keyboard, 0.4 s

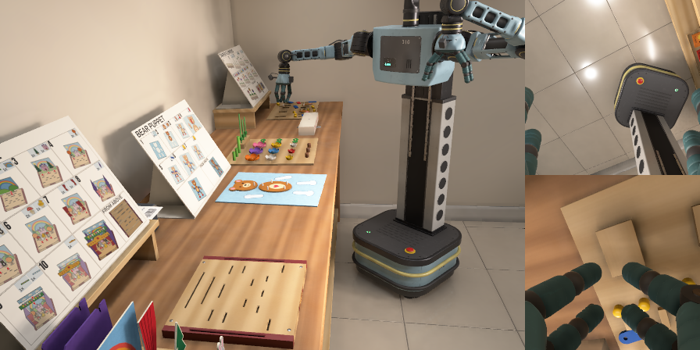R 73 470 2251, -11 98 -14, 48 17 86, 14, tips 19 -15 131, 19 15 131, -19 15 131, -19 -15 131. L 579 257 1410, 0 100 0, -78 0 63, 112, tips 19 66 131, 19 -66 131, -19 -66 131, -19 66 131. Base. Camera 1343, -3 37 93, 100 7 0

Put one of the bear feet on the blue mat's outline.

R> d16 f10 w105 k2 q24 j1
